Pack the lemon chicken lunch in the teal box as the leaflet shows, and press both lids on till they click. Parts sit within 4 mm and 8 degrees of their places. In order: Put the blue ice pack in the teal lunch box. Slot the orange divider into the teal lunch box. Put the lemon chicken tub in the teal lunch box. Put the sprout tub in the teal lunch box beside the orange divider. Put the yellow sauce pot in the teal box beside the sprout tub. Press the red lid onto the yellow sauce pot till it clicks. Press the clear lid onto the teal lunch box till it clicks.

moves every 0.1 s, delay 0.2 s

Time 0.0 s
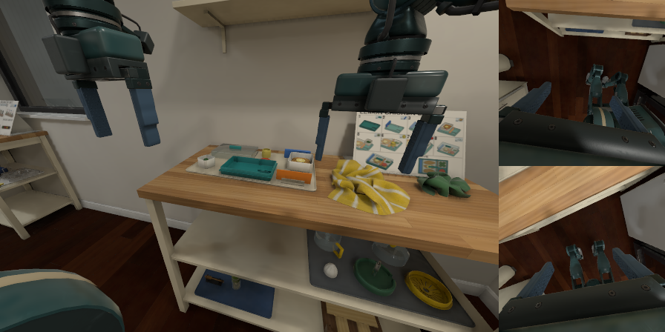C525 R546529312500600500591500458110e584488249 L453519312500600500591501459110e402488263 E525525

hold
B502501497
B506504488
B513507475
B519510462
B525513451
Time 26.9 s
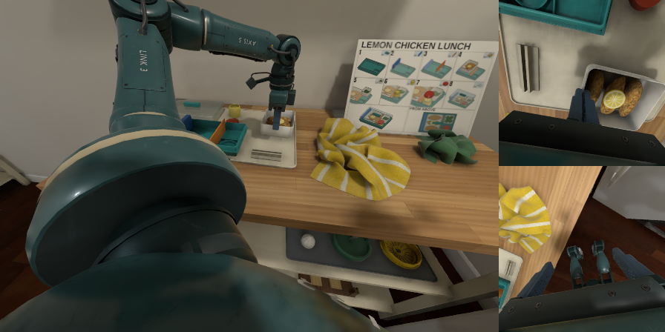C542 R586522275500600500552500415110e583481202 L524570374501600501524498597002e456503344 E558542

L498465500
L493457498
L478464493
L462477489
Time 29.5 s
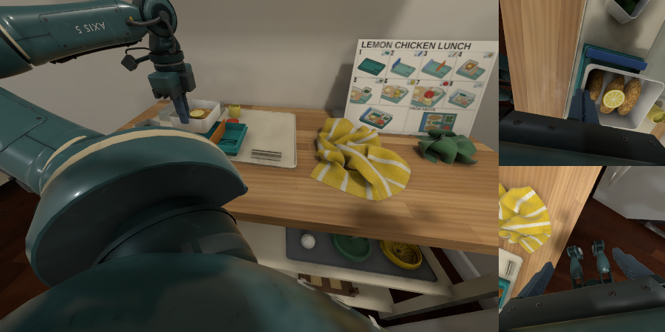C542 R586522275500600500552500415110e583481202 L457555355501600504518496598002e406511300 E558542

L500516500
L500517499
L500518500
L500517500
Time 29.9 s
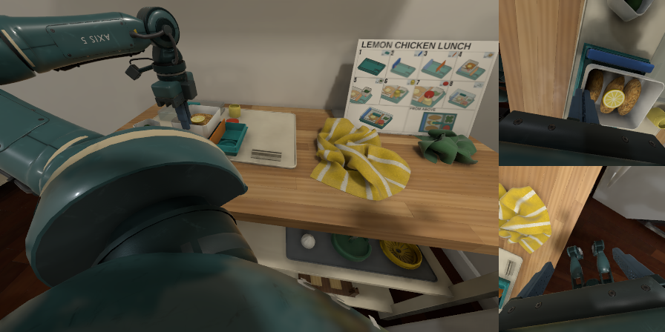C542 R586522275500600500552500415110e583481202 L457562355501600504518496598002e406513300 E558542

L500514500
L500510500
L500507500
L500503500
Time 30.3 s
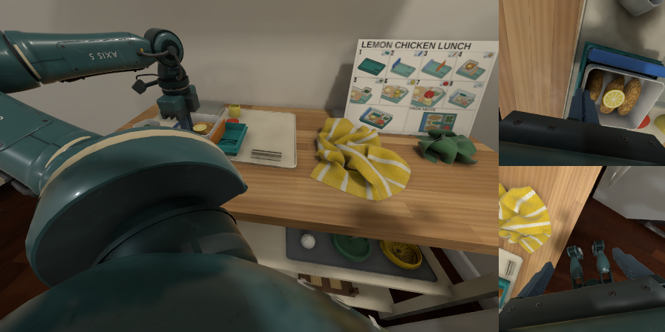C542 R586522275500600500552500415110e583481202 L457569355501600504518496598002e405514300 E558542

hold
hold
L500500500
hold
hold
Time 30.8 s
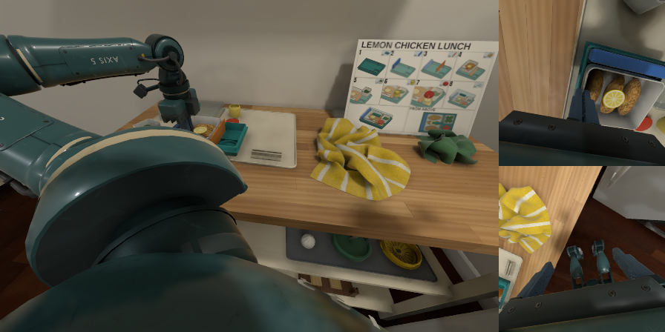C542 R586522275500600500552500415110e583481202 L457569356501600504518496598002e405514299 E558542

hold
L500499500
hold
hold
hold
L500500500500500500511
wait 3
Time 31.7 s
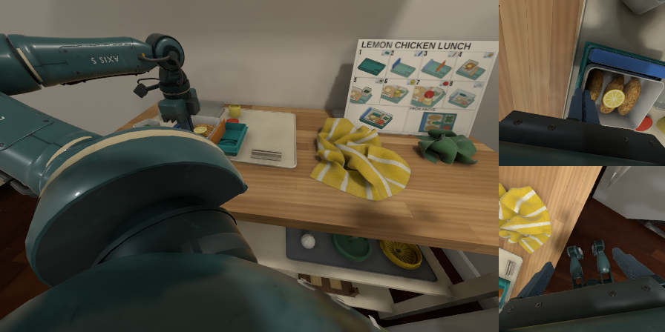C542 R586522275500600500552500415110e583481202 L457569356501600504518496598012e405514300 E558542

L500498500
L500487500e498510504
L498477501500500500513e498511505
L490475506500502500500e499505502
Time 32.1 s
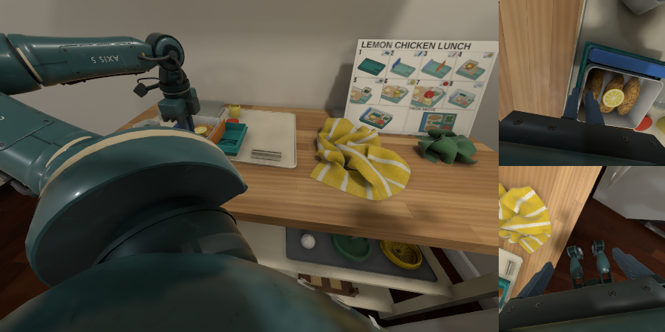C542 R586522275500600500552500415110e583481202 L457567356501600504518496598013e405516300 E558542

L481479510499504501527
L473489514499506501500
L468499515499508501539
L466503516499509501500
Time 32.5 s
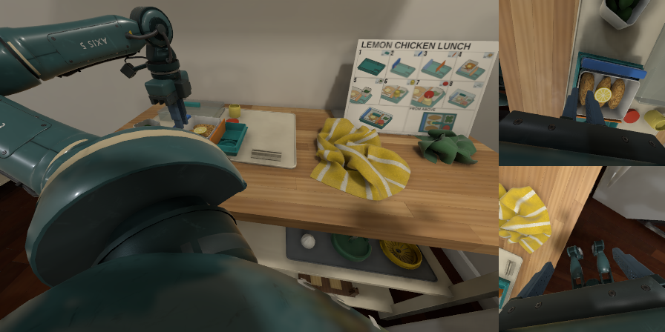C542 R586522275500600500552500415110e583481202 L450559360501600503524497597024e404517300 E558542

L466503516499509501534
L468503516499509501500
L467503517499510501530
L467503516499510501500
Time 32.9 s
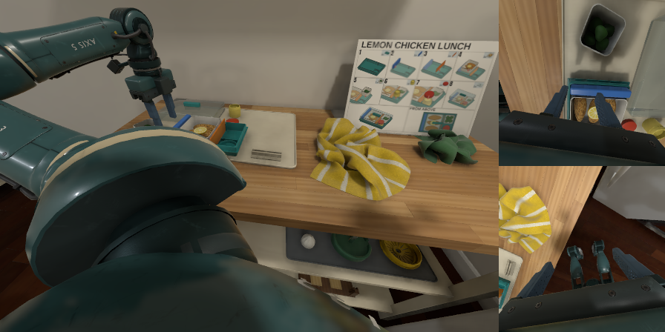C542 R586522275500600500552500415110e583481202 L435560367501600502537498593060e404519300 E558542

L467502516499509501515
L468503516499507501500e502504510
L471503515499506501500e502505509
L478502511
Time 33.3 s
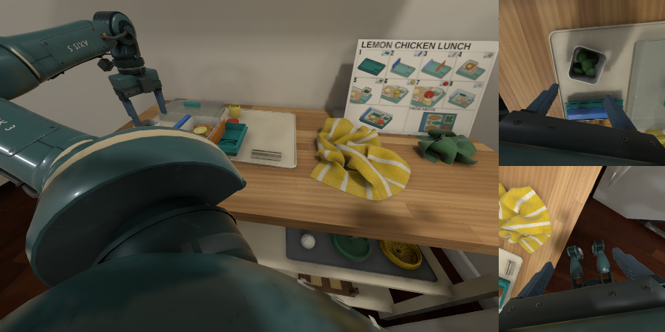C542 R586522275500600500552500415110e583481202 L421561374500600500549500587084e404520303 E558542

L487501506500501501500
L495500502
hold
hold
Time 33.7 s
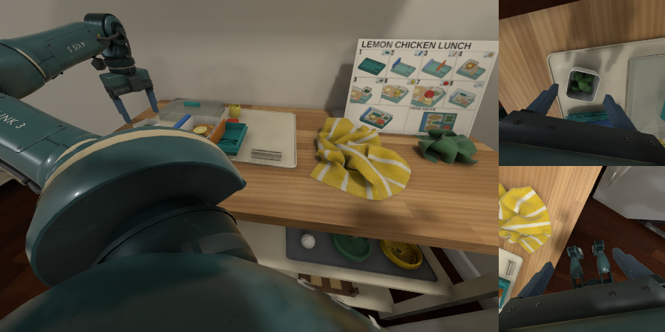C542 R586522275500600500552500415110e583481202 L414562377499600499552501585084e405521305 E558542

L500500500
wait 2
L499506501501500500495
L499512501501499499494
L499516501
L500516500500500500500
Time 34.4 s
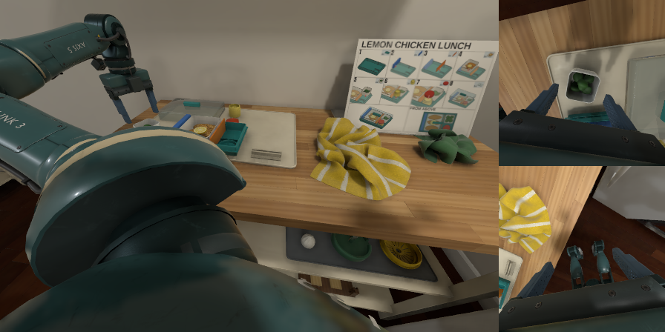C542 R586522275500600500552500415110e583481202 L414563377499600500552500586078e404522304 E558542

L500514500
L500509500
L500505500
hold
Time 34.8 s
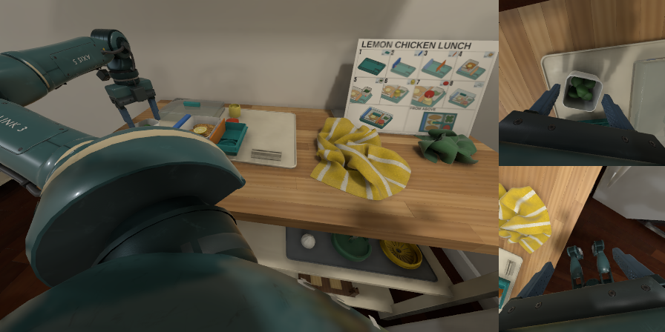C542 R586522275500600500552500415110e583481202 L414570377500600500551500586078e404524304 E558542

hold
L500500500500500500476
hold
hold
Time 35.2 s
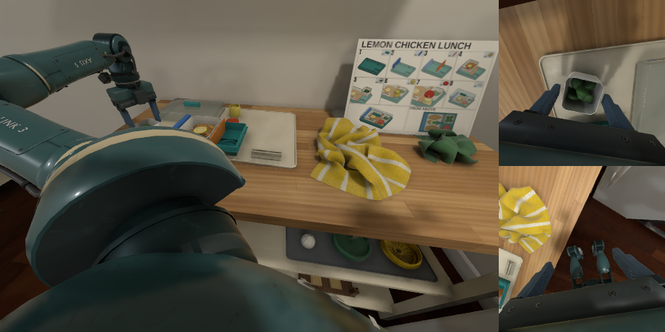C542 R586522275500600500552500415110e583481202 L414571377500600500551500586078e404524304 E558542

hold
hold
hold
L500498500
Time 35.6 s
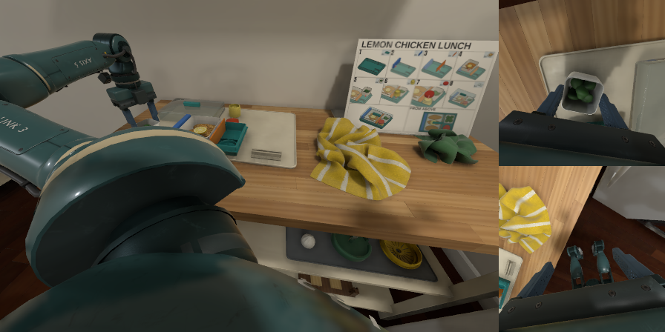C542 R586522275500600500552500415110e583481202 L414571377500600500551500586064e404524304 E558542

L500489500
L501477500
L504464500
L509456500500499500500e506488507
L526464499500497500500e508483507
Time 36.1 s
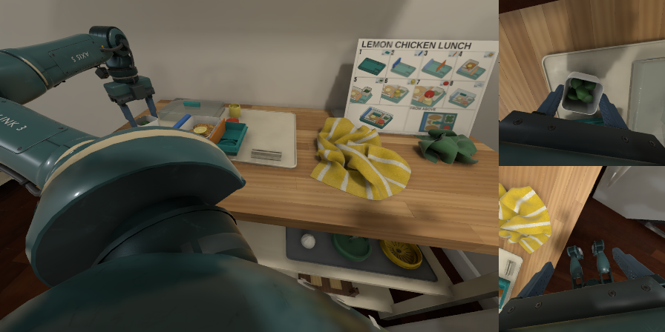C542 R586522275500600500552500415110e583481202 L414564377500600500551500586064e405520305 E558542

L543478499500495500500e510478506
L553492499500493500500e510483509
L557498499500491499500
L556501498500491499500
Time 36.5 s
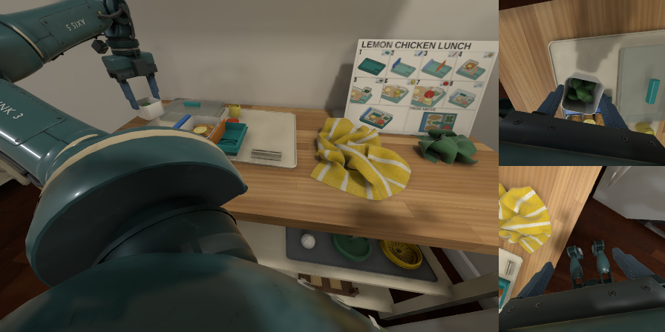C542 R586522275500600500552500415110e583481202 L427550377499600500546500589064e409513308 E558542

L556501498500491499500
L557501498500491499500
L557501498500491499500
L557501498500491499500
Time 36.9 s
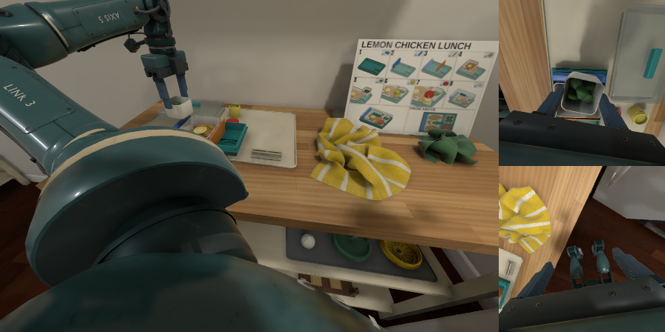C542 R586522275500600500552500415110e583481202 L452550376499600500534500594064e414510316 E558542

L556501498500491499500
L551503499500493499500
L543507499500496499500
L529511499
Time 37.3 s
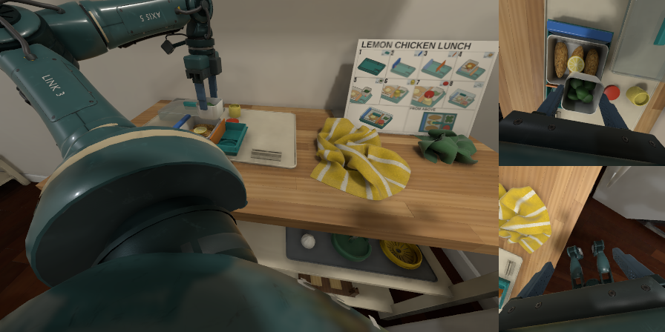C542 R586522275500600500552500415110e583481202 L476550375499600500521500598064e423510328 E558542

L515512500
L506508500
L502505500
hold
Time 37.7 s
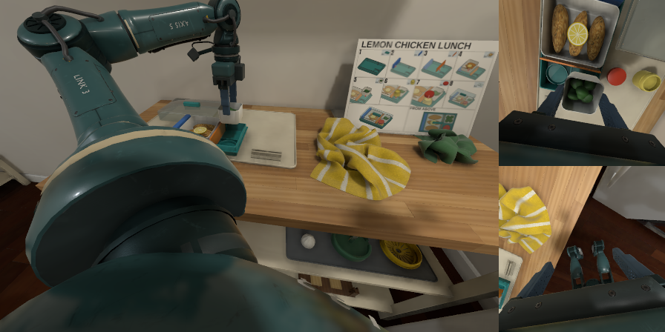C542 R586522275500600500552500415110e583481202 L487555375500600500519500598064e427512333 E558542

hold
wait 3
L499503501
L499508501
L499512501
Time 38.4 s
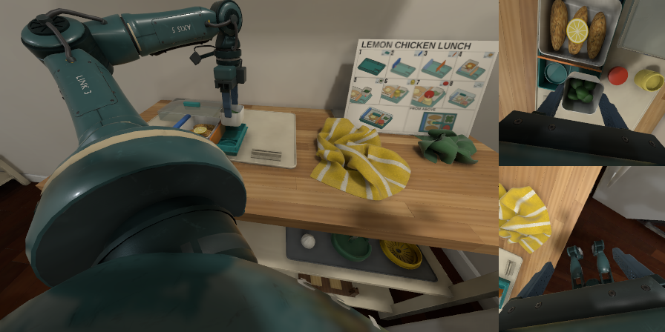C542 R586522275500600500552500415110e583481202 L487556375500600500519500598064e427513333 E558542

L499515500
L500517500
L500517500
L500516500
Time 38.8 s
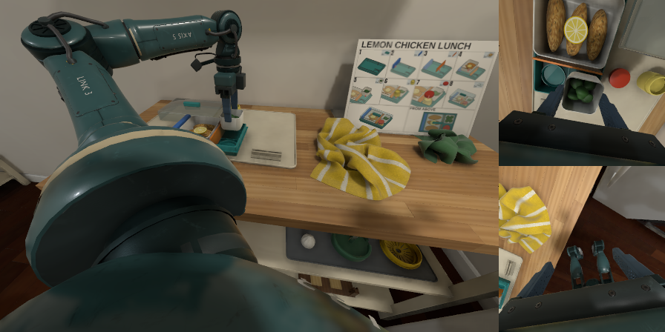C542 R586522275500600500552500415110e583481202 L487561375500600500519500598064e426514333 E558542

L500513500
L500509500
L500506500
L500504500
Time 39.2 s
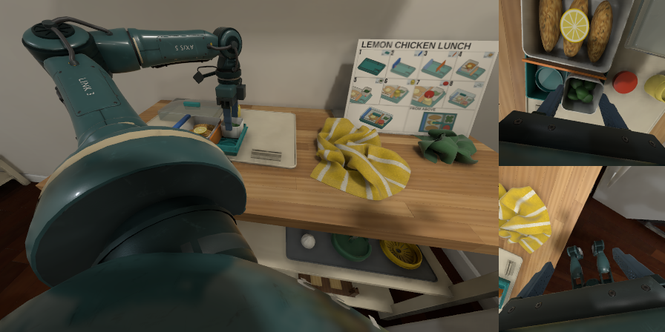C542 R586522275500600500552500415110e583481202 L487568375500600500519500598064e426514333 E558542

L500503500
hold
hold
L500502500
L500501500501500500510
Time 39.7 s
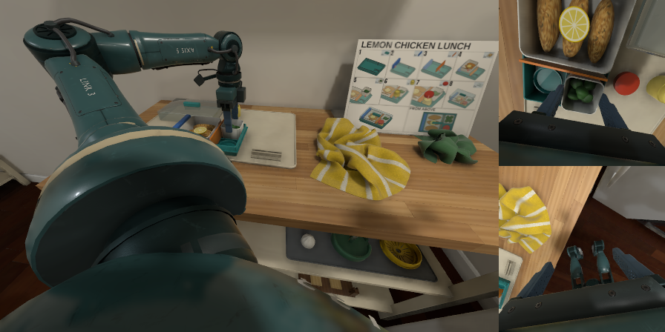C542 R586522276500600500552500415110e583481202 L487569375500600500519500598064e426515333 E558542

L500501500501500500509
hold
hold
L500497500
L500487501
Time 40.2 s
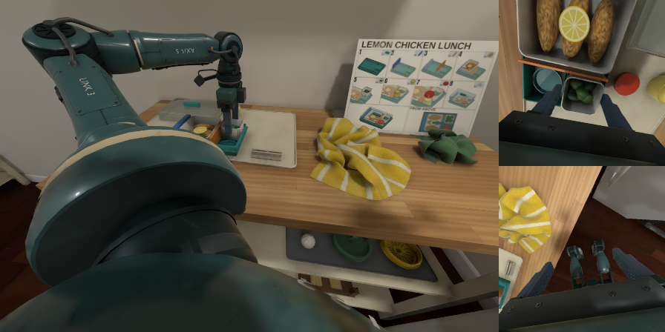C542 R586522275500600500552500415110e583481202 L487569375500600500519500598073e426514333 E558542

L500478504
L500478518499499500497
L499484534499499500495
L499494544
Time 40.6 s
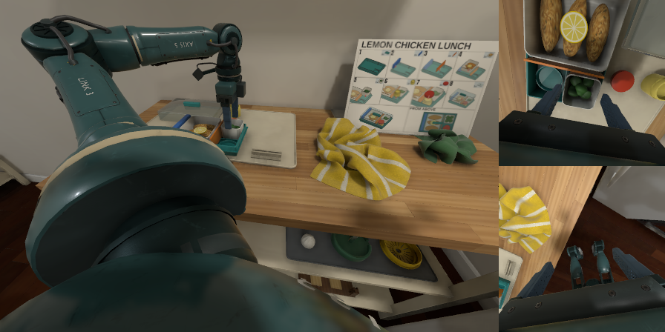C542 R586522276500600500552500415110e583481202 L487562377500600501519499598073e427515335 E558542

L498502545
L497506543
L497506541e525488511
L497504539e530475507
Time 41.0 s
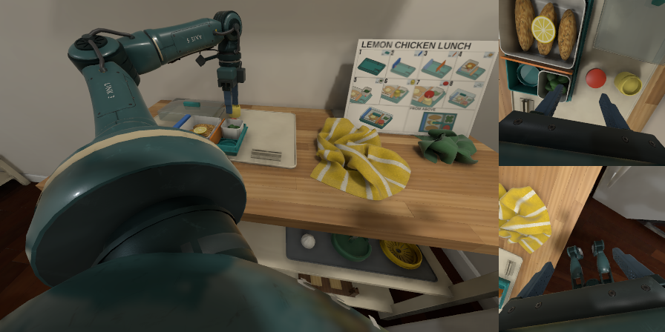C542 R586522275500600500552500415110e583481202 L487560395500600499519500598068e437520344 E558542

L499502537502500500500e534477507
L500502534
L500502525
L500501516501500500500
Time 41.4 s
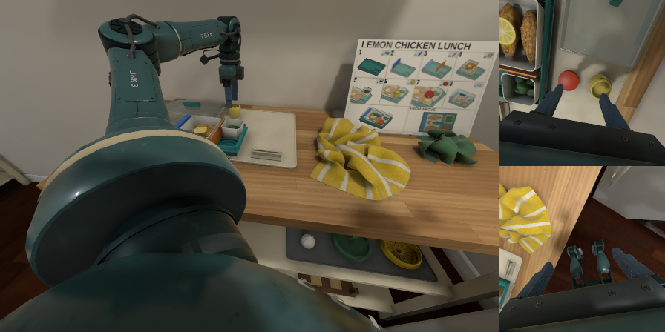C542 R586522275500600500552500415110e583481202 L486561411500600500519500598068e451512347 E558542

L500500508
hold
hold
hold
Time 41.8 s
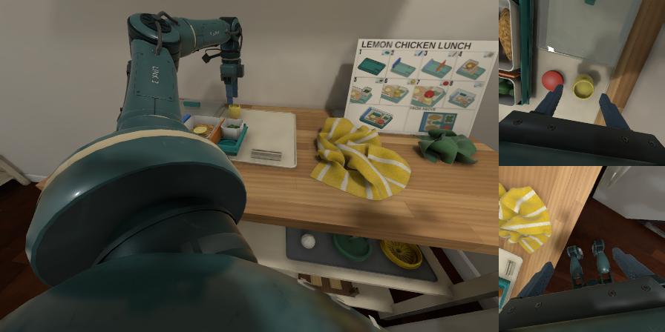C542 R586522275500600500552500415110e583481202 L486562417500600500519500598068e455512349 E558542

hold
L501505501500500500492
L502510503500500500489
L502514503
L501515501
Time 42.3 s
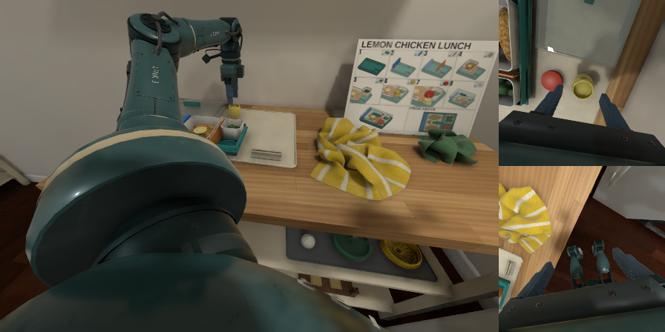C542 R586522276500600500552500415110e583481202 L486563418500600500519500598061e456513349 E558542

L500513500
L499509500
L500505500
L500501500
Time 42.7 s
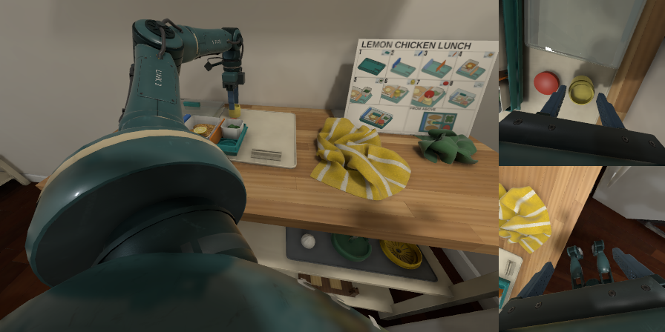C542 R586522275500600500552500415110e583481202 L487569418500600500519500598057e455515350 E558542

hold
L500500500500500500476
L500500500
hold
hold
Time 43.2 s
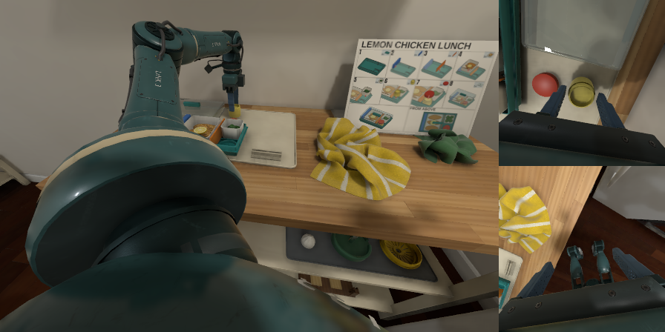C542 R586522275500600500552500415110e583481202 L487570418500600500519500598052e455515350 E558542

hold
hold
L500498500
L500489500
L501478499
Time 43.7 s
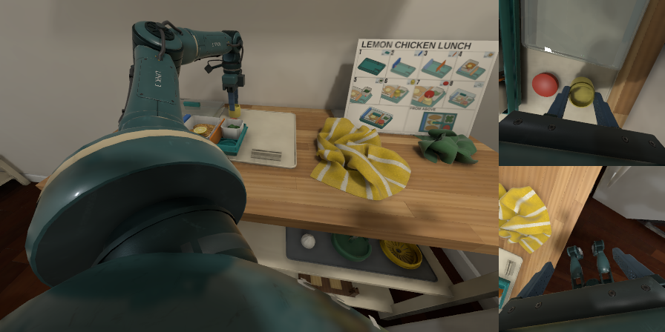C542 R586522275500600500552500415110e583481202 L487570418500600500519500598044e455515350 E558542

L501464496
L500457491500498500500
L500465478500492500500e482489490
L500479464499487500500e465498487
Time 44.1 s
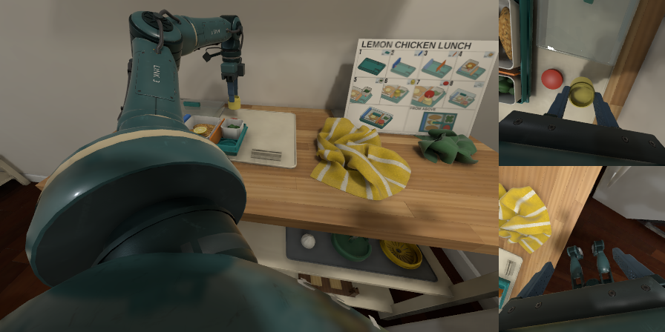C542 R586522275500600500552500415110e583481202 L487556416500600501517499598044e456509348 E558542

L499490457499484500500
L499497455499482500500
L500500455499481500500e467505484
L500500455499481500500e473497481
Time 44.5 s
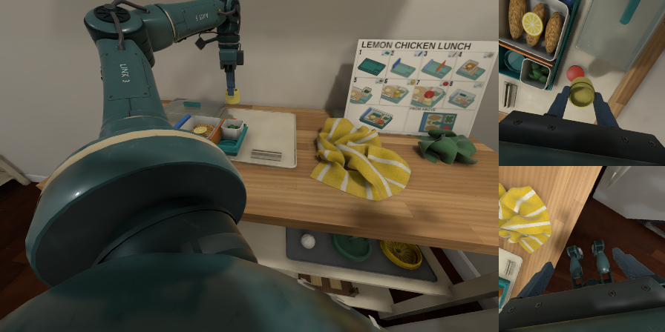C542 R586522275500600500552500415110e583481202 L486550399500600501495499600044e440511342 E558542

L499500455499481501500
L499500455500480500500
L499500455500480500500
L498500455499481500500
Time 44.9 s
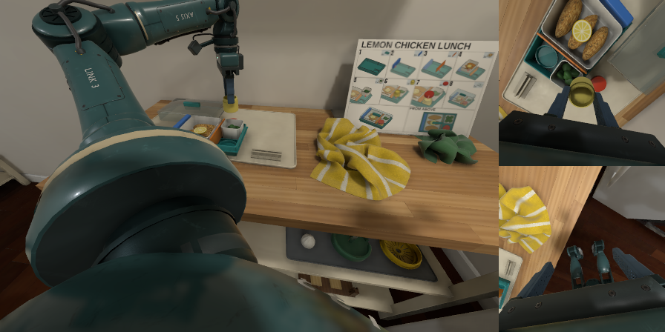C542 R586522275500600500552500415110e583481202 L485550380500600501466499594044e429509333 E558542

L498504456499485500500
L499508459499489500500
L499512471499494500500
L500515485
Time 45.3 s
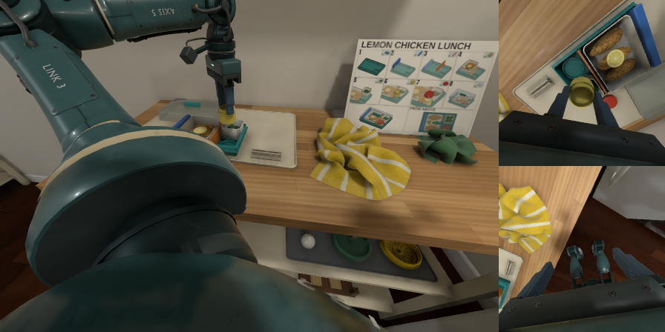C542 R586522275500600500552500415110e583481202 L484552361500600501446499584044e421505322 E558542

L500512494
L500506498
hold
hold
